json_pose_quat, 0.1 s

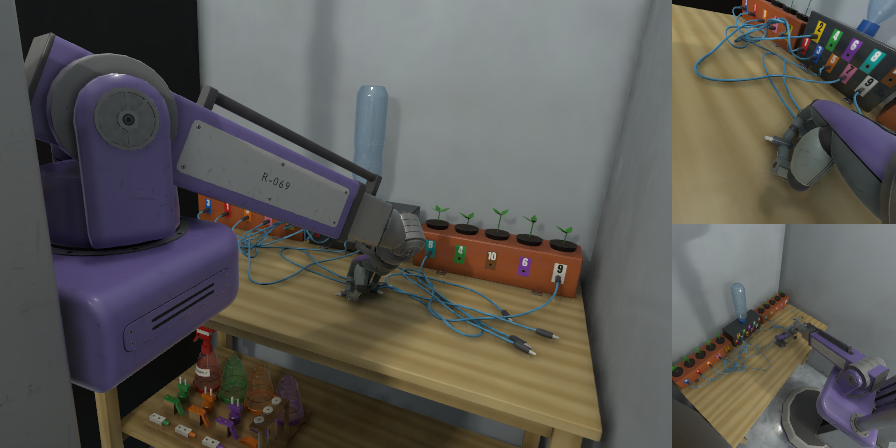R 545 -111 -4, -18 29 -94, 88 48 -2, 0, tips 18 36 104, 19 60 104, 6 36 85, -9 30 77, -18 32 69. Base. Camera -304 -407 444, 89 35 -30, 38 -92 5
{"arm": {"position": [0.545, -0.111, -0.004], "rotation": [0.152, -0.505, -0.846, -0.081], "gripper": 0.000, "thumb": [0.018, 0.036, 0.104], "index": [0.019, 0.060, 0.104], "middle": [0.006, 0.036, 0.085], "ring": [-0.009, 0.030, 0.077], "little": [-0.018, 0.032, 0.069]}, "base": [0.000, 0.000, 0.000]}

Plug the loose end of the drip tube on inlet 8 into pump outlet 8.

{"arm": {"position": [0.544, -0.112, -0.002], "rotation": [0.165, -0.501, -0.846, -0.083], "thumb": [0.018, 0.042, 0.101], "index": [0.020, 0.054, 0.101], "middle": [0.006, 0.034, 0.081], "ring": [-0.008, 0.029, 0.073], "little": [-0.016, 0.032, 0.065]}}
